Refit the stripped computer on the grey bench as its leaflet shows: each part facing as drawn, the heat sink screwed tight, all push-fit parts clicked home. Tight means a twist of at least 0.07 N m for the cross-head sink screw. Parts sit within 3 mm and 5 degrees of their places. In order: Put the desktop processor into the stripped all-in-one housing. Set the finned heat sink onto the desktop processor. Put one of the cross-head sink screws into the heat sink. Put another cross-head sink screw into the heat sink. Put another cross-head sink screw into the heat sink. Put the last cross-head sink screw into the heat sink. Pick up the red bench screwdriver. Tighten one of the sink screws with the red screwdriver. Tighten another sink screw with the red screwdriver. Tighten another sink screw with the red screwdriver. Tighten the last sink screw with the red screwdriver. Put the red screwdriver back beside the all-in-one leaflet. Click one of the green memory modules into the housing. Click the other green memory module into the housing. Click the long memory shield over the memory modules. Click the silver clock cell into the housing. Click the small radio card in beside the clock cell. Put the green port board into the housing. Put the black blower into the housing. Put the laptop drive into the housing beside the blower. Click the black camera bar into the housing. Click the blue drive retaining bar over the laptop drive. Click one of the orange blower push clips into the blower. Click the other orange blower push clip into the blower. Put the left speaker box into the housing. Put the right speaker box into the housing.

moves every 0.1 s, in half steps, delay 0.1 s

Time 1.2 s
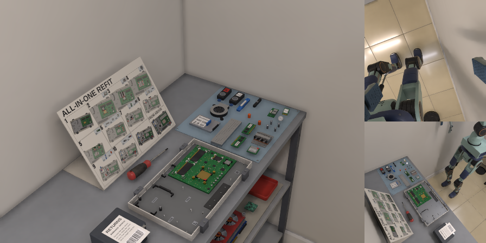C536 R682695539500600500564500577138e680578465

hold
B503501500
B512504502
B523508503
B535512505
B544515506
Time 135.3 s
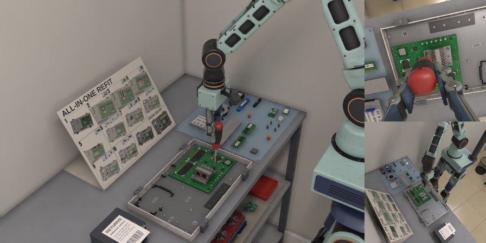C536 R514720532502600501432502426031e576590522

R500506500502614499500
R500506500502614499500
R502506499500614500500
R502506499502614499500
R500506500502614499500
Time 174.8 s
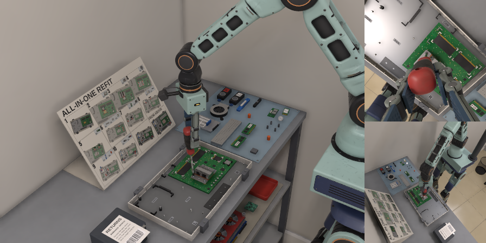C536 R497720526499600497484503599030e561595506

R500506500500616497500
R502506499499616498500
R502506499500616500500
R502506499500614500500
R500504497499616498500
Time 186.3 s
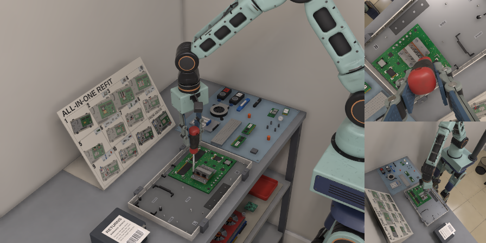C536 R497718526503600501428503431031e565596522

R500502500500394500500
R500510500500434500500
R500516500498486501500
R500512500500542500500
R500506500500576500500
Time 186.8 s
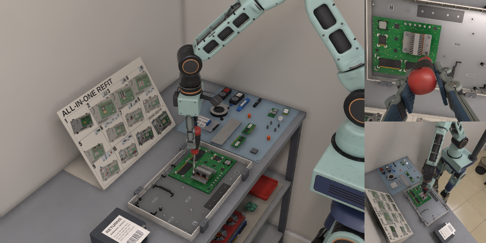C536 R497720526502600502475502403031e565597525

R500506500500560500500
hold
hold
hold
R500506500500550500500e491500482
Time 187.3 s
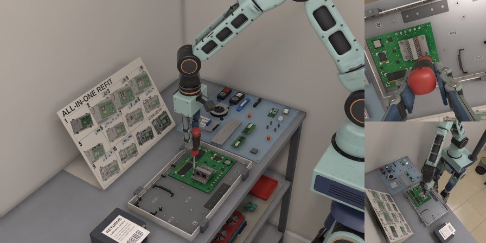C536 R497720526502600502445502417030e565597523

R500506500500598500500
R499506498502616499500
R499506498500616497500
R500506500500616497500
R500506500502616499500
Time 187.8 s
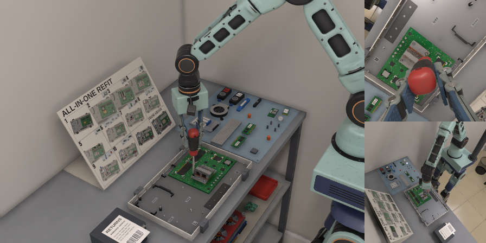C536 R497720526503600499400503491030e562596516

R500506500502616499500
R501506502499616498500
R501506502499616498500
R502506499502614499500
R500506497500616497500e490500460
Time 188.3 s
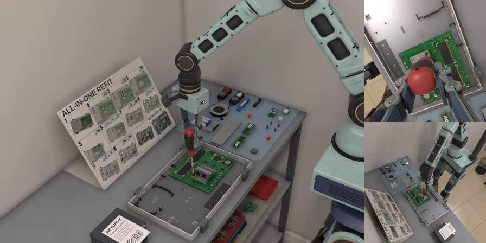C536 R497720526501600497444503583030e561595510

R502506499500616497500
R502506499500616497500
R502506499499614498500
R502506499499614498500
R502506499499616498500
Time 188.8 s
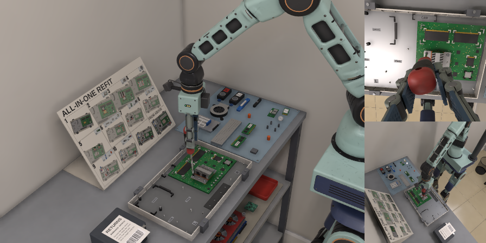C536 R497721527498600497546503589030e560595500

R500506497500616500500
R500504497500614500500
R500504497500614500500
R499504498500614500500
R499504498500616500500
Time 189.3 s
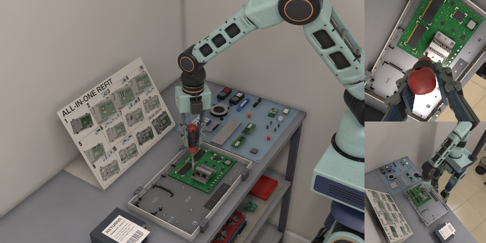C536 R497721526498600500600502501030e557597491

R499504498500616500500e484518452
R500504497501616502500
R499504496503614500500
R499504498503616500500
R497504500500616500500
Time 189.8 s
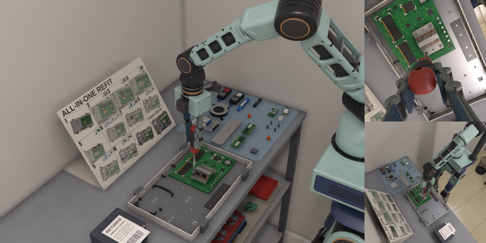C536 R497721526500600502549502413030e553602479

R497504500501618502500
R499502498503606500500
R499492498503568500500
R497484500502518499500
R498486501500458500500
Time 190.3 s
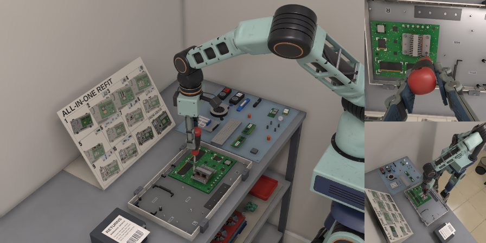C536 R497720526502600502469502405030e551606472

R500494500500412500500
R501498502500392500500
R501498502498390501500e515476533
R498500501498390501500
R498500501500388500500
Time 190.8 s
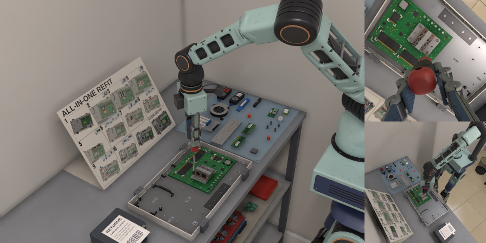C536 R497719526500600502552502415031e555599481

R500500500500388500500
R500498500498386501500
R501500502499388498500
R501500502499388498500
R497500500498388501500
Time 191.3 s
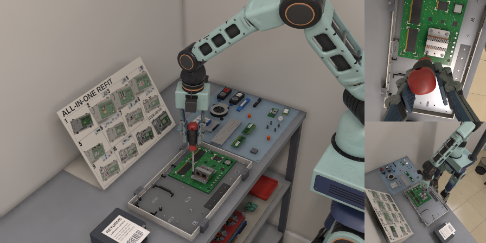C536 R497719526498600500600502505031e559595492

R497498500498388501500
R500500500500388500500
R500500500500386500500
R500498500500388500500e504502525
R499498498498388501500
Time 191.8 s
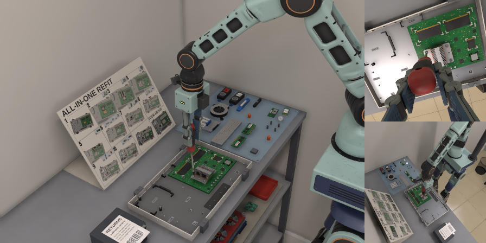C536 R497719526499600498543503590031e561594502

R499500498500390500500
R500500500500388500500
R502502499499388498500
R500500500500386500500
R499500498498388501500
